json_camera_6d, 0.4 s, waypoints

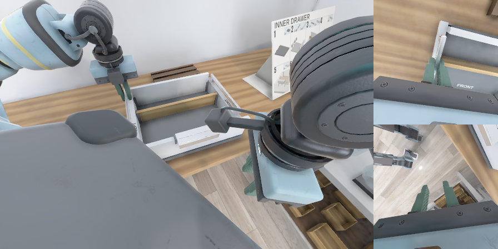R 118 101 267, 0 62 78, 15 -77 62, 32. L -201 -94 480, 0 62 78, 95 -25 21, 8. Base. Head 41 52. Camera 442, 0 -62 -78
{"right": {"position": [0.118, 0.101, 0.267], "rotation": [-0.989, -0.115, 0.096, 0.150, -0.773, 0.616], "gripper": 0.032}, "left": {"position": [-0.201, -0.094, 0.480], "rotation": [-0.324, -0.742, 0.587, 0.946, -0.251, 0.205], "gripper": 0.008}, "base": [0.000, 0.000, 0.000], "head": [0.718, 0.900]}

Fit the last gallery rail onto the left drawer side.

{"right": {"position": [0.118, 0.100, 0.267], "rotation": [-0.988, -0.118, 0.099, 0.154, -0.771, 0.618], "gripper": 0.032}, "left": {"position": [-0.199, -0.087, 0.489], "rotation": [-0.326, -0.741, 0.588, 0.946, -0.252, 0.206], "gripper": 0.000}, "base": [0.001, 0.000, 0.000], "head": [0.707, 0.898]}
